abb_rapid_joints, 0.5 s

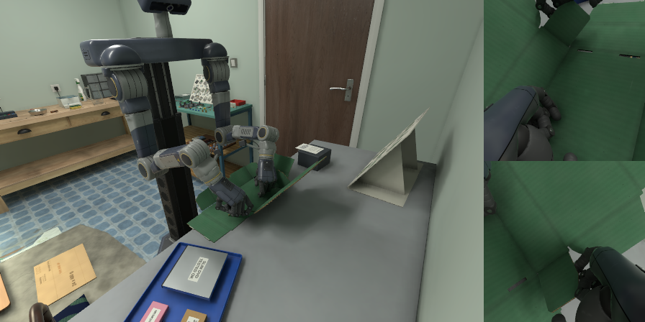R joints 2 10 -1 100 12 -79 -21, 476 -164 827, -5 -3 -100, 93 37 -6, 31, tips 16 16 107, 15 80 109, 7 43 72, -10 41 66, -21 39 60. L joints -18 12 8 88 24 -82 -28, 426 39 782, -26 -7 -96, -71 69 14, 29, tips 16 -15 107, 16 -76 107, 6 -44 74, -10 -40 66, -22 -39 60. Torso joints 597. Base. Camera 884 -582 1305, -58 68 -44, 77 63 -5
T_ROB_R: MoveAbsJ [1.6,10.3,-1.3,99.8,12.0,-78.8,-21.3], vmax, fine, tool0;
T_ROB_R: g_MoveTo 30.7;
T_ROB_R: Set_thumb [15.7,15.6,107.1];
T_ROB_R: Set_index [15.5,79.6,108.8];
T_ROB_R: Set_middle [6.7,42.9,71.5];
T_ROB_R: Set_ring [-9.7,40.6,65.8];
T_ROB_R: Set_little [-21.4,39.1,59.7];
T_ROB_L: MoveAbsJ [-17.9,12.4,7.6,88.2,23.6,-81.9,-27.8], vmax, fine, tool0;
T_ROB_L: g_MoveTo 29.3;
T_ROB_L: Set_thumb [16.2,-15.5,107.0];
T_ROB_L: Set_index [16.2,-75.9,107.1];
T_ROB_L: Set_middle [6.2,-43.7,74.4];
T_ROB_L: Set_ring [-9.9,-39.8,66.0];
T_ROB_L: Set_little [-21.7,-38.7,59.7];
Set_torso [596.9];
Set_base [0.0,0.0,0.0];

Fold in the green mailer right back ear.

T_ROB_R: MoveAbsJ [-4.6,6.4,-5.9,97.7,9.4,-65.0,-13.2], vmax, fine, tool0;
T_ROB_R: Set_thumb [15.7,15.4,107.1];
T_ROB_R: Set_index [16.4,77.2,106.9];
T_ROB_R: Set_middle [5.9,43.8,73.8];
T_ROB_R: Set_little [-21.2,38.9,59.6];
T_ROB_L: MoveAbsJ [-18.0,12.9,7.4,86.3,22.8,-82.2,-27.6], vmax, fine, tool0;
T_ROB_L: g_MoveTo 37.4;
T_ROB_L: Set_thumb [15.7,-15.7,107.2];
T_ROB_L: Set_index [13.1,-92.4,111.2];
T_ROB_L: Set_middle [6.2,-43.6,74.9];
T_ROB_L: Set_ring [-9.9,-40.0,66.4];
T_ROB_L: Set_little [-21.5,-38.7,59.8];
Set_torso [596.0];
Set_base [0.0,0.1,0.0];
